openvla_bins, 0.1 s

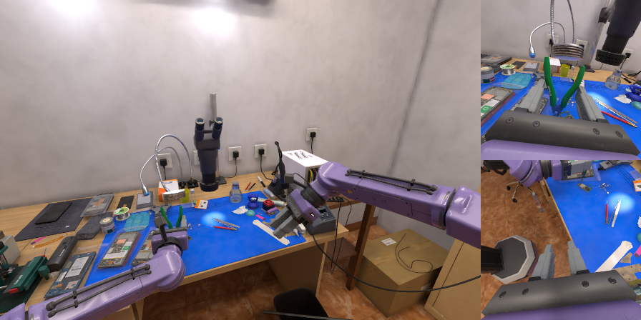R 106 200 573, -68 71 20, -12 -37 92, 28. L -227 209 666, -25 -26 93, 97 -6 24, 61. Camera 520, 0 -94 -34

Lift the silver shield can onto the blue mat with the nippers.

128 128 128 128 128 128 77 128 128 126 128 144 136 164
